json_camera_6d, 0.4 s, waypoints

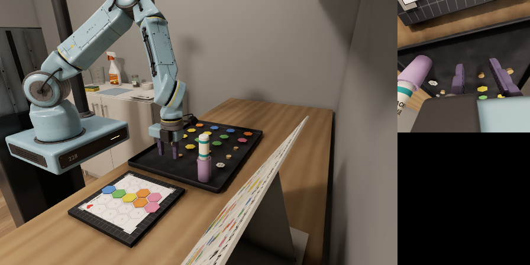R -76 68 722, 2 92 39, -88 -17 45, 43. Base. Camera 1184, -2 -92 -39
{"arm": {"position": [-0.076, 0.068, 0.722], "rotation": [-0.480, 0.349, -0.805, -0.877, -0.166, 0.452], "gripper": 0.043}, "base": [0.000, 0.000, 0.000]}

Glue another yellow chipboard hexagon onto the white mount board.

{"arm": {"position": [-0.022, 0.026, 0.842], "rotation": [-0.473, 0.358, -0.805, -0.880, -0.163, 0.445], "gripper": 0.043}, "base": [0.000, 0.000, 0.000]}
